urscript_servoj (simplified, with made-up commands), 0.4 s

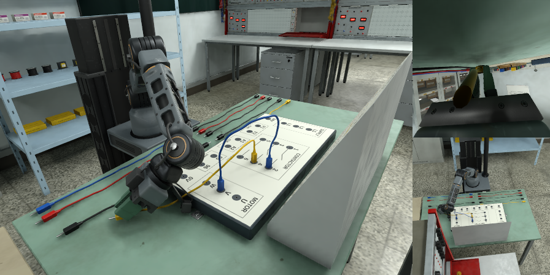R joints 28 48 76 -54 73 -60, 470 -384 32, -43 -65 -63, 84 -55 0, 12. Torso joints 341. Base. Camera 906 -589 431, -59 66 -46, 76 64 -5
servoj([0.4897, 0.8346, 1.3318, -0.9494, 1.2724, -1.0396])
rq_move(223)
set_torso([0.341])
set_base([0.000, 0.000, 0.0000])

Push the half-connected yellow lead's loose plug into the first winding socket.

servoj([0.5128, 0.7638, 1.2687, -0.7031, 1.2476, -1.2306])
rq_move(255)
set_base([0.000, 0.000, 0.0002])
